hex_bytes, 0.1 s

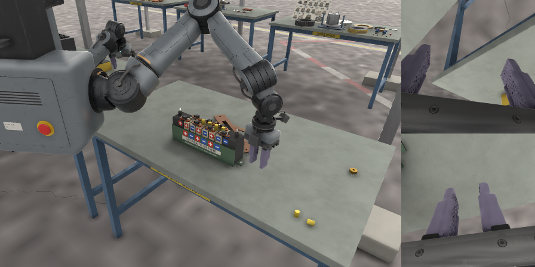R 186 552 741, -1 100 0, 70 1 -72, 29. L -383 476 1447, 2 93 36, -100 0 5, 94. Base. Camera 660, 0 52 85, 100 -1 0

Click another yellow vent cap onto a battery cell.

7DA9218578008067A8AFF800800800800800800000800800800
